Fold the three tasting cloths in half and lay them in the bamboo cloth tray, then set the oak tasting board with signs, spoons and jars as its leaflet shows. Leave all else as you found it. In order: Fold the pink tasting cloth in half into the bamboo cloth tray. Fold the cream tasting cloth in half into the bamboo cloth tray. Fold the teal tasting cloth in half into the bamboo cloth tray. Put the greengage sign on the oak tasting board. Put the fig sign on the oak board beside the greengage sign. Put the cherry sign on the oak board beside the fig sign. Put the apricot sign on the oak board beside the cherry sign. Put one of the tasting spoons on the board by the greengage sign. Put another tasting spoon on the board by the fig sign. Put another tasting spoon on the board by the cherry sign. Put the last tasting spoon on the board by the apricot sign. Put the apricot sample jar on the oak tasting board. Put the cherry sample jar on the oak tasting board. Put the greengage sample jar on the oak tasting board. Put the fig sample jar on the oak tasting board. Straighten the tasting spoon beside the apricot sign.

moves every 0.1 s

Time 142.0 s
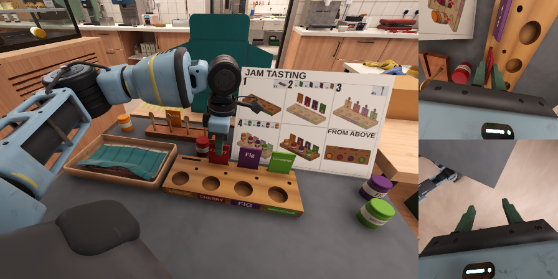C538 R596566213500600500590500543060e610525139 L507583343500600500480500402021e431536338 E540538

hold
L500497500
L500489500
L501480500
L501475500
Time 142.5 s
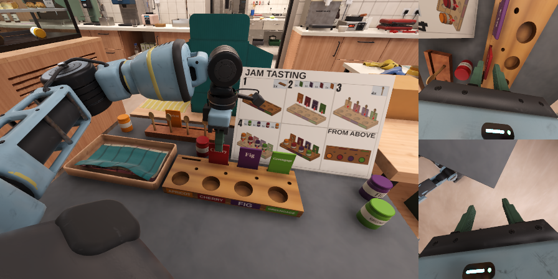C538 R596566213500600500590500543060e610525139 L508577343500600500480500402022e431534338 E540538

L500476500
L500485500
L500495500
hold
hold
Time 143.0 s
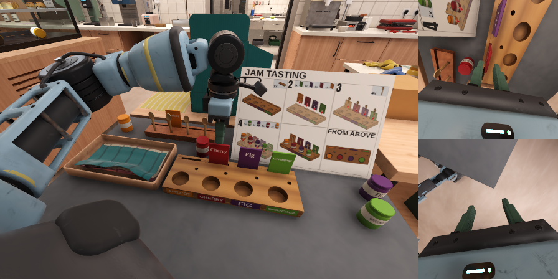C538 R596566213500600500590500543060e610525139 L507571343500600500480500402022e432532338 E540538

hold
hold
hold
L490498510e490496498
L480497519
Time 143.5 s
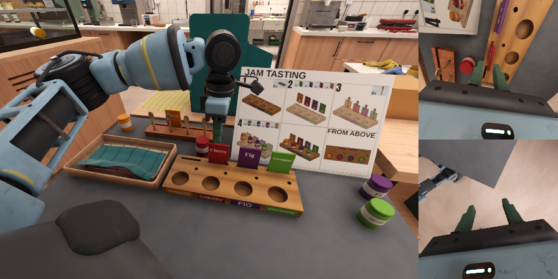C538 R596566213500600500590500543060e610525139 L504571346500600500480500402022e430531337 E540538

L475495523
L475496523
L476497525
L476498526
L476499529
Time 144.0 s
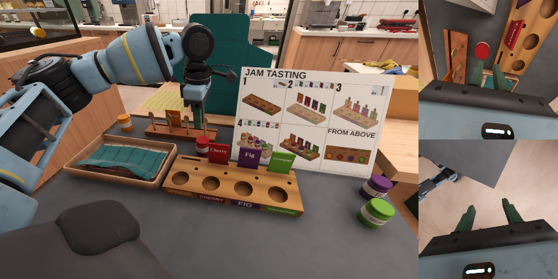C538 R596566213500600500590500543060e610525139 L491569359500600500480500402022e421532336 E540538

L476500531
L476502533e493499498
L476503534
L476503535
L475504535
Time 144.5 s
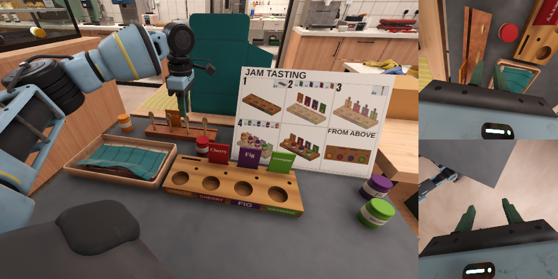C538 R596565213500600500590500543060e610525139 L478570378500600500480500402022e417533335 E540538

L476503535
L476503535
L476503535
L477503532e509497502
L486502520e507497502
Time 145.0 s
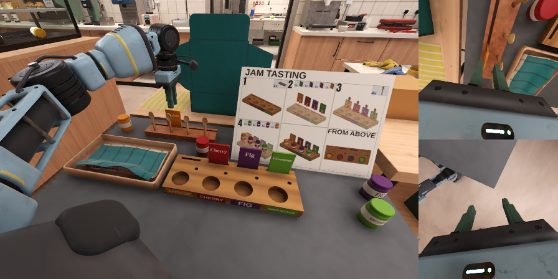C538 R596566213500600500590500543060e610525139 L466572396500600500480500402022e420534336 E540538

L496500507e502498500
hold
hold
hold
L501510501
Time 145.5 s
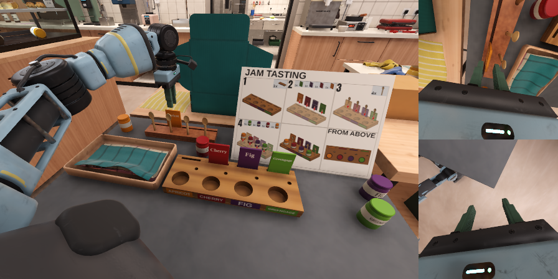C538 R596566213500600500590500543060e610525139 L465572397500600501480501402022e420533336 E540538

L501519501
L500521500
L500517500
L501516500
L501515500
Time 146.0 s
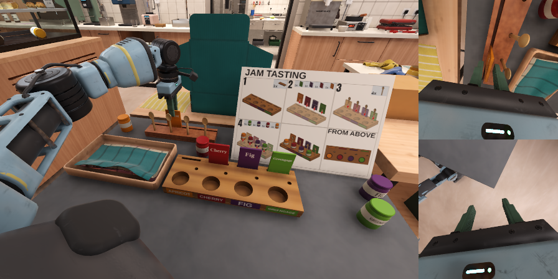C538 R596566213500600500590500543060e610525139 L466582397500600500480500402022e419537336 E540538

L500509500
hold
L500500500
L500500500500500500478
hold
hold
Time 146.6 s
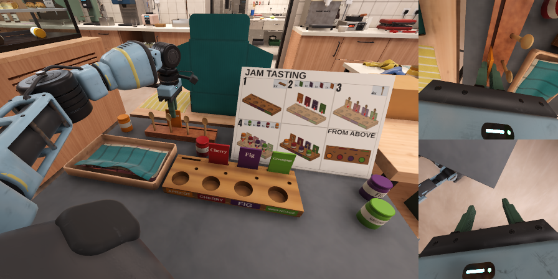C538 R596566213500600500590500543060e610525139 L466584397500600500480500402006e419538336 E540538

hold
hold
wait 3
L500494500
L500488500
L500485500
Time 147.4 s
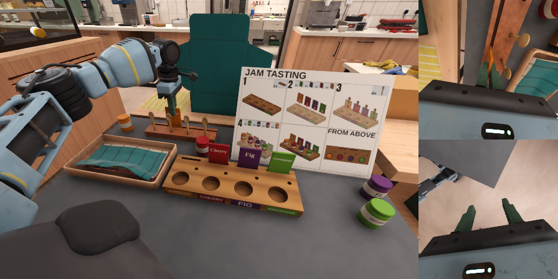C538 R596566213500600500590500543060e610525139 L466581397500600500480500402005e419537336 E540538

L500483500
L500474500
L500463500e509482501
L501458500
L501459499
